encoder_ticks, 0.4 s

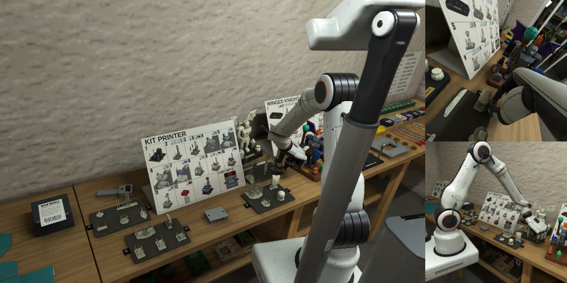R joints 3 23 117 -76 40 116, 631 -136 35, 16 5 -99, 30 -95 0, 1, tips 22 49 176, 22 82 178, 9 61 100, -14 57 89, -30 56 80. Torso joints 481. Base. Camera -433 507 853, 83 -22 -51, -22 -97 6
2088,2314,3380,1188,2500,3371,1,22,49,176,22,82,178,9,61,100,-14,57,89,-30,56,80,481,0,0,2048

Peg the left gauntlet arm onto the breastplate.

2087,2306,3380,1198,2503,3357,0,23,69,170,26,59,170,9,61,94,-14,58,83,-30,58,75,482,0,0,2048
